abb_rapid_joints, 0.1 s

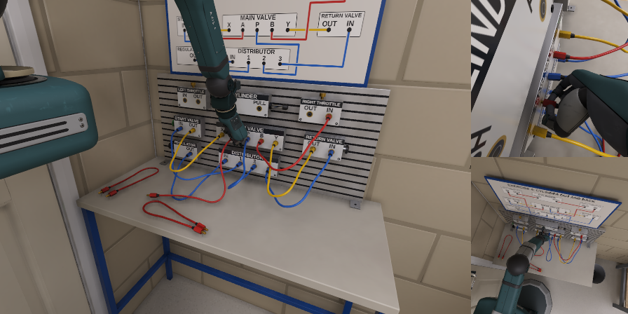R joints 1 60 92 4 110, 689 17 170, 52 56 -64, -1 -75 -66, 0, tips 14 38 105, 18 60 110, 7 45 62. Torso joints 787. Camera -59 -391 466, 81 42 -39, 47 -88 2
MoveAbsJ [0.9,59.9,92.3,3.6,109.9], vmax, fine, tool0;
g_MoveTo 0.0;
Set_thumb [14.4,38.5,104.8];
Set_index [17.7,60.4,109.6];
Set_middle [6.5,45.5,62.4];
Set_torso [787.4];

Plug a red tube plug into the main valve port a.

MoveAbsJ [1.2,59.5,92.8,2.1,109.6], vmax, fine, tool0;
Set_thumb [20.0,55.4,94.4];
Set_index [22.5,39.3,95.0];
Set_middle [6.5,45.5,62.5];
